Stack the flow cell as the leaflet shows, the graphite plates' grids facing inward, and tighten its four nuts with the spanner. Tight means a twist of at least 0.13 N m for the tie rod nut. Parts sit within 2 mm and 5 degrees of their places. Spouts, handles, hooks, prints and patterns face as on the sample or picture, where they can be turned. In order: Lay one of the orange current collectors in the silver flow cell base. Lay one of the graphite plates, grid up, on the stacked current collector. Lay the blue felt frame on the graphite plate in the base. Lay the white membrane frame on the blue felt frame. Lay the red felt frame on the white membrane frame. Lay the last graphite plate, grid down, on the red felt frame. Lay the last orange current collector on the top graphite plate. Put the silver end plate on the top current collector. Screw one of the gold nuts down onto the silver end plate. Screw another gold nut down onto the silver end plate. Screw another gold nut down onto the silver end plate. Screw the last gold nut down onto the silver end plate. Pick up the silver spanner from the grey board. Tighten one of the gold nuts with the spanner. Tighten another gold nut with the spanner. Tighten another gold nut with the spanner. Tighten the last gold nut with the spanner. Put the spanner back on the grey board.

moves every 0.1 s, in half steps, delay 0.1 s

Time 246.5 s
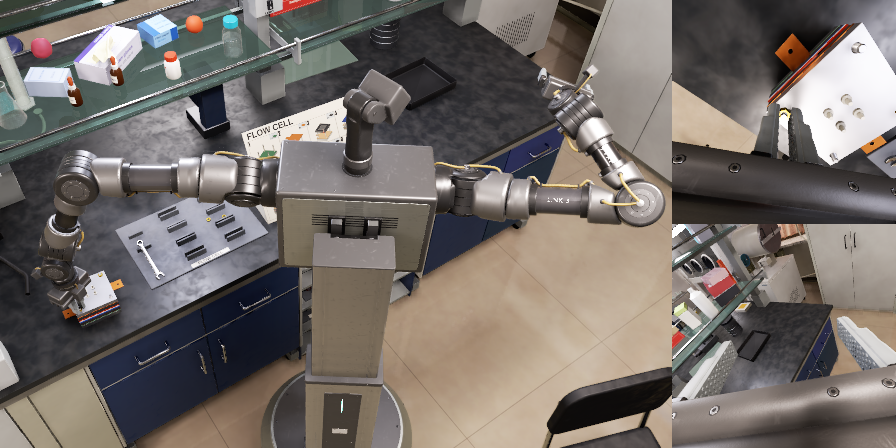C549 R660768609525529592594518469110e675765496 L332909517500600500554500584011e363783524

L502500500500620500500
L502500500500620500500
L502500498500620500500
L502500498500620500500
L502500498500620500500
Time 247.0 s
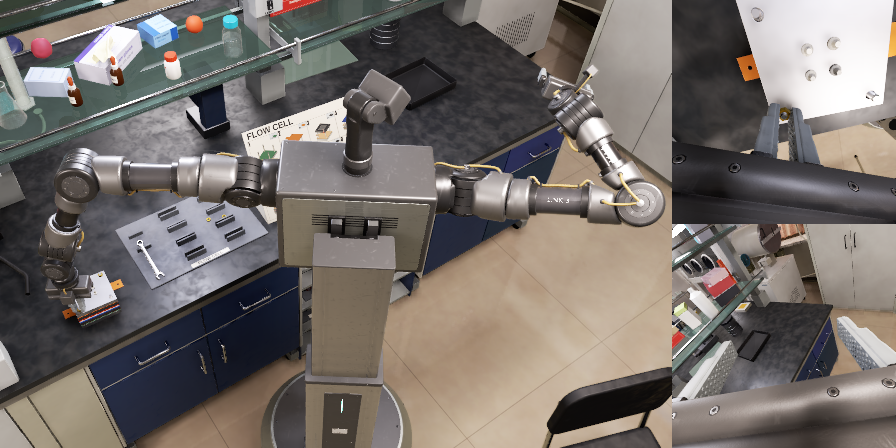C549 R660768609525529592594518469110e675765496 L332909517500600500600500498011e363784527

L502500498500620500500
L502502498500620500500e500502500
L502502498500620500500
L500502500500612500500
L500502500500576500500
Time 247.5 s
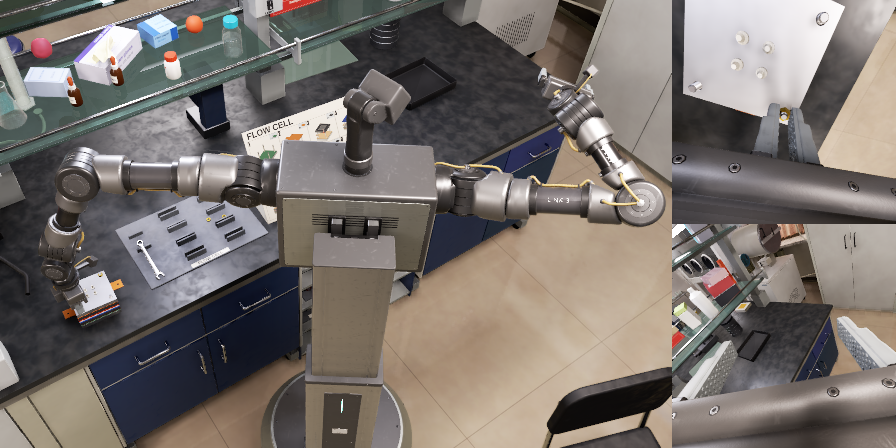C549 R661768609525529592594518469110e675765496 L332909517500600500552501415011e362784528

L500500500498534500500
hold
hold
hold
L500500498500498500509
L500500498500490500500
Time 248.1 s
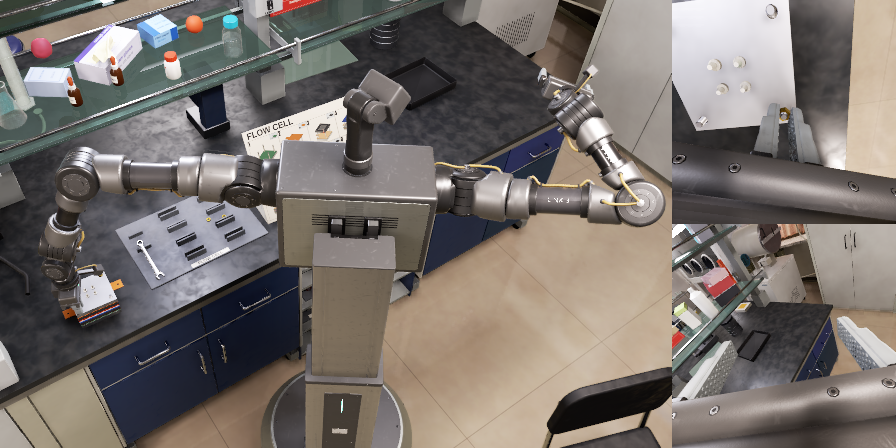C549 R660768609525529592594518469110e675765496 L332909517500600500521500402011e362784528

L500500500500454500500
L500500502500414500500
L500500500500388500500
L500500498500382500500
L500500500500382500500
